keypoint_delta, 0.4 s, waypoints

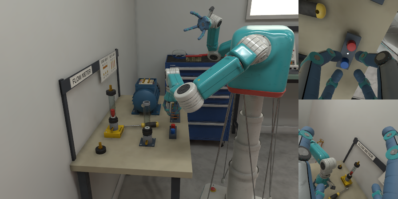R 256 61 1317, -68 7 -73, -67 34 66, 126, tips 0 -73 123, 72 0 123, 0 72 123, -72 0 123. L 113 503 1141, 1 100 6, 54 -5 84, 32, tips 0 23 123, 23 0 123, 0 -22 123, -22 0 123. Base. Camera 628, -1 35 94, 100 2 0

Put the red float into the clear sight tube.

R499500499 L506540513515504469477496495t500501500i502500501m500497501r498500501 B500500500
